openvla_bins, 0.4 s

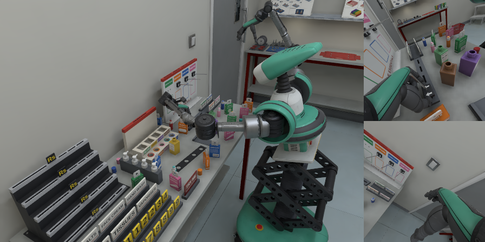R 414 -518 1716, 3 86 51, -85 -24 47, 96, tips 15 -12 123, 21 106 124, 4 106 125, -13 107 122, -28 104 102. L 34 4 1594, 31 89 34, -49 46 -74, 18, tips 15 -23 124, 15 -69 125, 7 -44 67, -9 -40 59, -21 -39 53. Base. Camera 1675, -3 -86 -51

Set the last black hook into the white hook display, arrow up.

128 128 128 128 128 128 255 128 128 128 128 128 128 128 128 128 128 128 128 128 128 128 123 94 117 151 108 161 9 128 128 128 128 128 128 128 128 126 127 127 127 128 128 127 128 128 128
